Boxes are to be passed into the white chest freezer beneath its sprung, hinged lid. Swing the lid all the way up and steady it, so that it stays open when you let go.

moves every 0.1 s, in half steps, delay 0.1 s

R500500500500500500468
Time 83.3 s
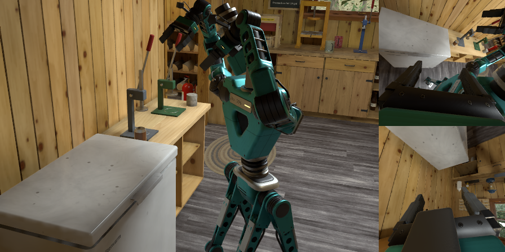C521 R478571674437566459568520429094e529582751 L517571600452567557551469580094e556585518

R499502494495494498500
R497506484486486493500
R493512475477478488500
R492516466469472485500
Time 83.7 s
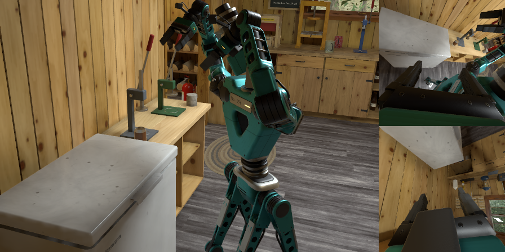C521 R478571672443565450573513433074e526584751 L517571600452567557551469580094e555585518

R490520458463468481500
R490522452457464477500
R488524448454462475500
R485526447454464470500
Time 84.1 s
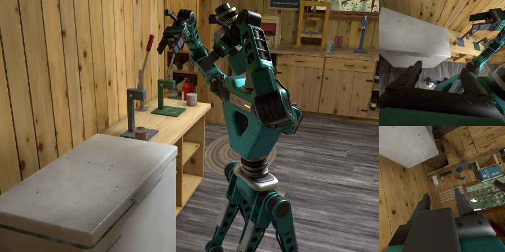C521 R476576662469553421588483455062e512598753 L517571600452567557551469580094e556585518

R484530444455468467500
R485532441454470466500
R481538438455474463500
R476544436455478459500
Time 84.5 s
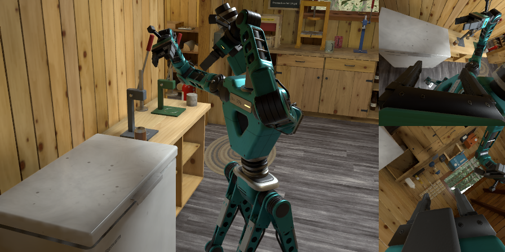C521 R473583650501525403586450488062e498619749 L517571600452567557551469580094e556585518

R473550433458484455500
R470558432463490451500
R468566433469496450500
R466572434476502450500
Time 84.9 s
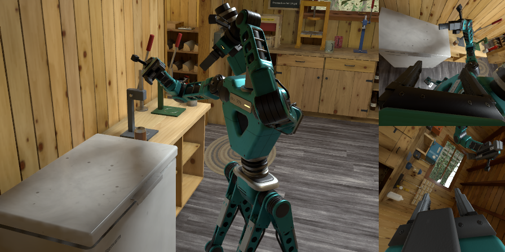C521 R467595635515492402562424516062e491640740 L517571600452567556551469580094e555585518

R467578436482510449500
R469584439487516451500
R473590444494520452500
R475596448499524452500
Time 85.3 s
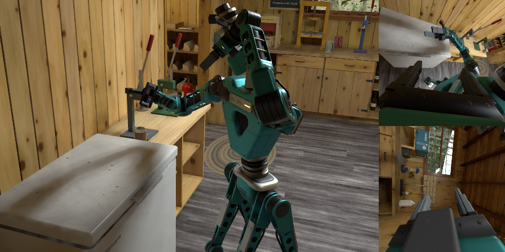C521 R460612621501475403532408524062e493656732 L517571600452567557551469580094e555585518

R477602453502530455500
R480604461506532458500
R486608469509536461500
R489612476511540465500
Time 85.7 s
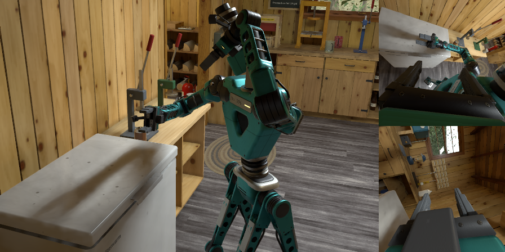C521 R456634610472481406504402519062e493656732 L517571600452567557551469580094e555585518

R494616487512542468500
R500618491513544470500
R505618498515546474500
R511616504515548480500
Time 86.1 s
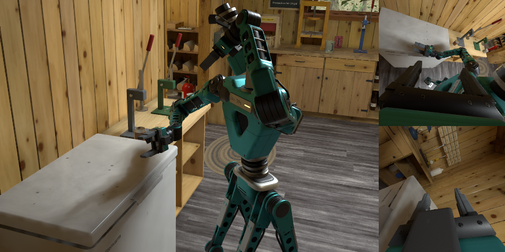C521 R455660607441499419485402512062e490658726 L517571600452567556551469580094e555585518

R516614512515550485500
R521612519514550487500
R524608524514552492500
R528604529514552496500e570562436
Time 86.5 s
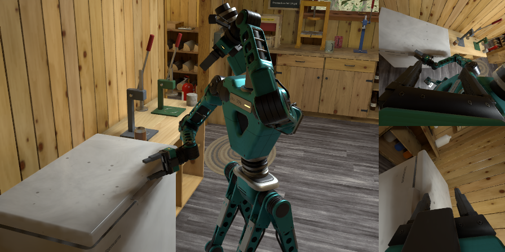C521 R459682609419513443478403508062e501676715 L517571600452567557551469580094e555585518

R531596530513548499500e565548440
R529584531512544501500e559538445
R526566528510536502500
R520548522505528502500
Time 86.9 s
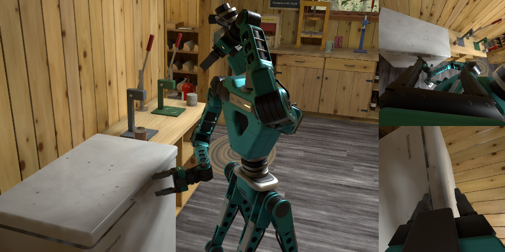C521 R466705617404518480481402507062e515687702 L517571600452567557551469580094e555585518

R512530512503516501500
R506512504503506501500
hold
R500500500
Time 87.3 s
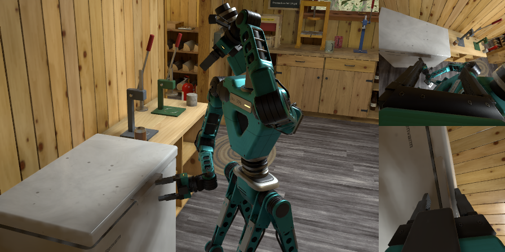C521 R468710619402516491483402506062e521689697 L517571600452567557551469580094e555585518

R498500501499500498495
R485502506
R464504514
R453504517500500500495
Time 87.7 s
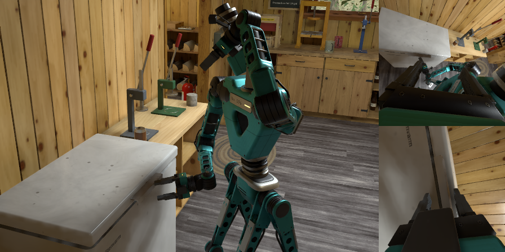C521 R466710620402517491482402506057e520689697 L517571600452567557551469580094e555585518

R454502516
R468500512500500500495
R480498509
R490500502500500500495
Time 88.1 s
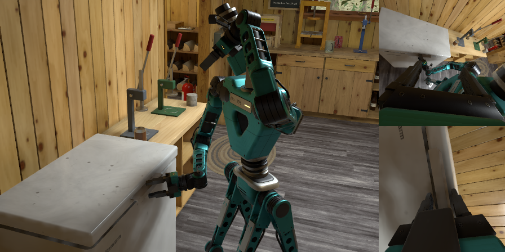C521 R457711623402517491482402506048e516688700 L517571600452567557551469580094e555585518

R496500500
R498496501500500500495
R499490503
R501480502500500500495
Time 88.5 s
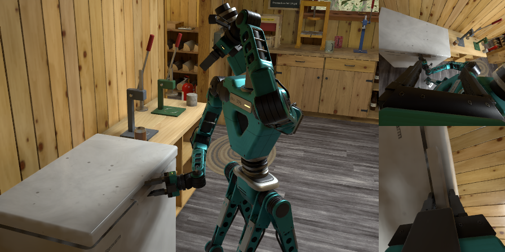C521 R456710623402517491482402506038e515687700 L517571600452567557551469580094e555585518

R498468501
R496440502498502501495
R493416503498502501500e483492505
R487404506499502498495e476490504
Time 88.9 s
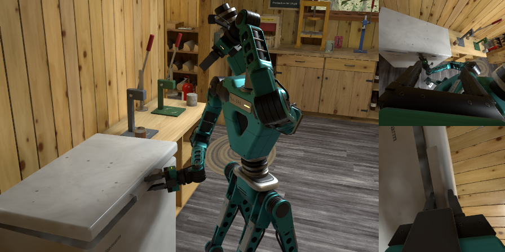C521 R456702623402519491481402507031e515687701 L517571600452567557551469580094e555585518

R481400506499502498500e475492498
R475396509499502498495e471490493
R472394510499502498500e467488489
R466396513500502500495e462488484
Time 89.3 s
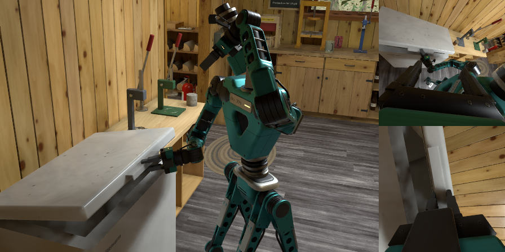C521 R453682625403522492477403508024e510685701 L517571600452567557551469580094e555585518

R461396515500502500500e456486480
R457398517500502500500e453482477
R453400518500502500500e447476475
R450404520500502500500
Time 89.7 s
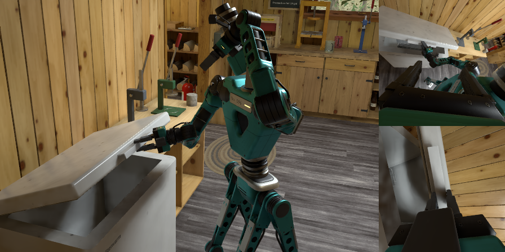C521 R446663627403525493475404509025e502682697 L517571600452567557551469580094e556585518

R445406520500502500500
R442408521500502500500
R438410523500502500500
R434414525501504497500
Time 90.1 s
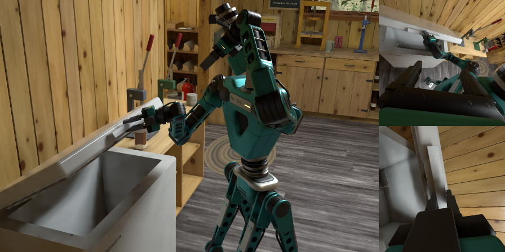C521 R434641632404528494472405510024e490676691 L517571600452567557551469580094e555585518

R433420525
R429424527499502498500
R427428528499502498505
R423430530501504497500
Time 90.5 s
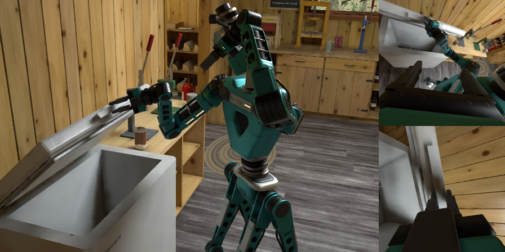C521 R423626636405530496470405511024e479666686 L518571600452567557551469580094e556585518

R422434530501504497500
R420438531501502497505
R418442532499502498500
R416446533500502496500
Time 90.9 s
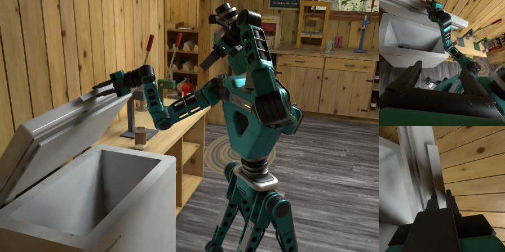C521 R404610643406533498467406512022e471654684 L517571600452567557551469580094e556585518

R416450533500504496505
R414454534
R412458534501502497500
R411464535500502496505
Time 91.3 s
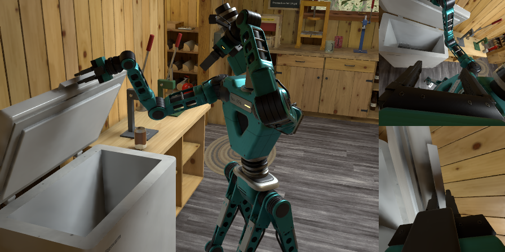C521 R386600650407536499465407513021e465642683 L517571600452567557551469580094e556585518

R410468533500502496500
R414474534500502496505
R422480530
R434486525501502497505
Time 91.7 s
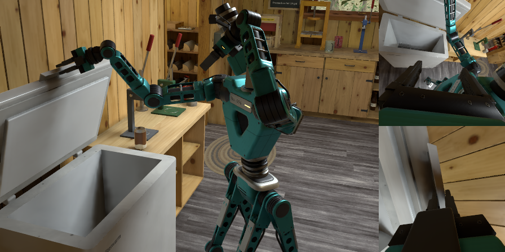C521 R366593657408539500462409514019e461627681 L517571600452567557551469580094e556585518

R446490522
R459494516499502498505
R470496511
R481498506499500498500
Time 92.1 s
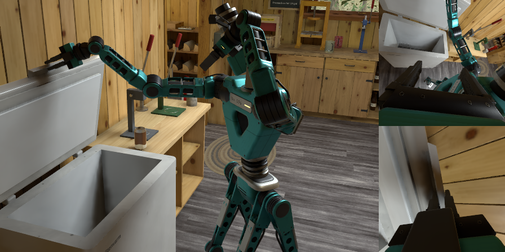C521 R355590661408540501461409514017e461615678 L517571600452567557551469580094e556585518

R487498506
R487498506
hold
hold
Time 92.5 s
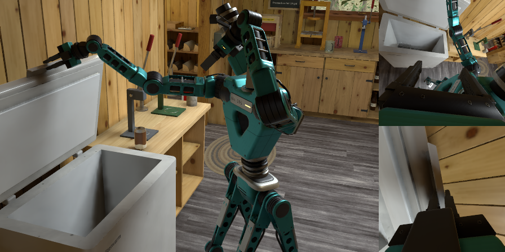C521 R354590661409541501459410515018e461612678 L518570600452567557551469580094e555585518

hold
R493500503501500502515
R499500503501500502519
hold
R500502500
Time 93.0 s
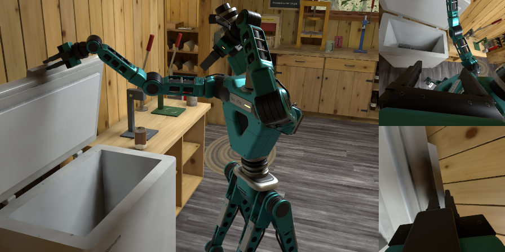C521 R354590662409540501460409515022e461613678 L517571600452567557551469580094e555585518

hold
R503500497
R509498496
R517492495500500500506
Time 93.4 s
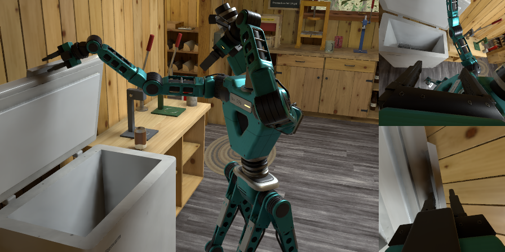C521 R354590662409540501460409515036e461613678 L517571600452567557551469580094e556585518

R532484488
R547478483500500500534
R565478480
R583484481500500500540
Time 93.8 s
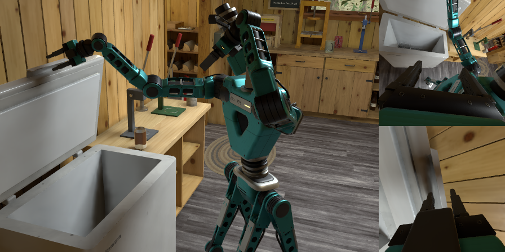C521 R360588660408540501460409515042e461616679 L517571600452567557551469580094e555585518

R593494483500502500539
R595504487
R585508489501500497500
R570508491
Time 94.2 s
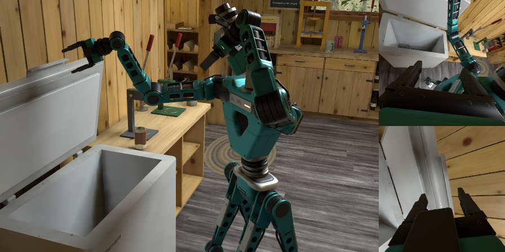C521 R381585656408539502461409515082e461626681 L517571600452567557551469580094e555585518

R550506493
R533504496
R517504499
hold
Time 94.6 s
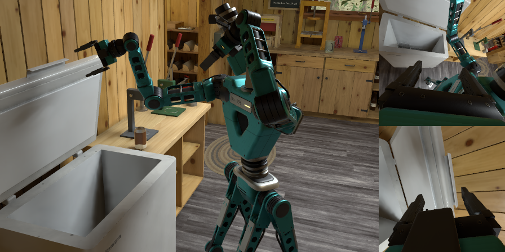C521 R393586654408540502460409514094e462630681 L517571600452567557551469580094e555585518

R500500500
hold
hold
hold
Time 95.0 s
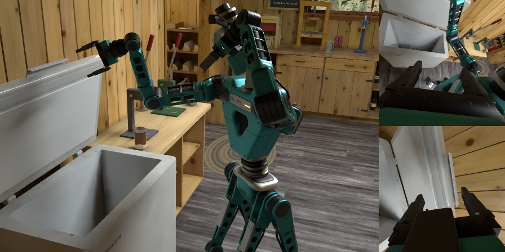C521 R393587654409541502460409514094e462630682 L517571600452567557551469580094e555585518

hold
hold
hold
hold
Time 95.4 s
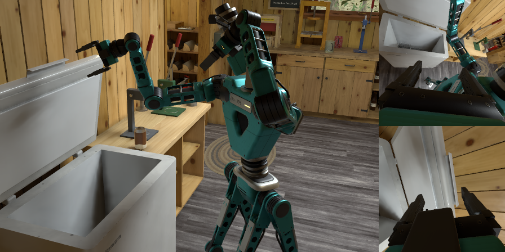C521 R393587654409541502460409514094e462630681 L517571600452567557551469580094e555585518

done
